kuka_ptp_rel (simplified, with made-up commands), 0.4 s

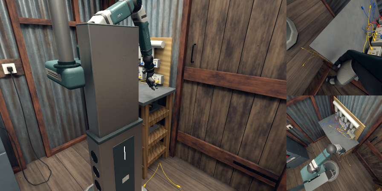R joints 85 52 109 -1 -80, 69 -500 953, -58 -22 -79, 81 -27 -52, 16, tips 16 25 124, 15 69 125, 6 43 74. Torso joints 844. Base. Camera -657 390 1325, 65 -68 -35, -72 -69 1

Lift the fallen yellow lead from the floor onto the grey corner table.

PTP_REL {A1 -0.05, A2 0.01, A3 -0.02, A4 0.01, A5 0.04}
GRIP(16.4)
SET_base({forward -106.9, left 0.0, turn_left -0.02})
